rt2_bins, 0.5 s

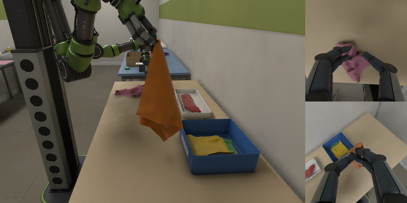R 467 -495 452, 53 -37 -77, -57 -82 0, 0, tips 0 -7 145, 12 6 147, -12 4 147. L 470 271 131, 9 0 -100, 0 -100 0, 30, tips 0 24 145, 12 -23 146, -12 -23 146. Base. Camera 438 -1074 524, 5 91 -40, 100 -5 0

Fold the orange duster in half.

0 128 128 128 128 128 128 255 128 128 128 128 128 128 128 128 128 128 128 128 128 128 128 193 128 128 128 128 128 128 128 128 128 128 128 128
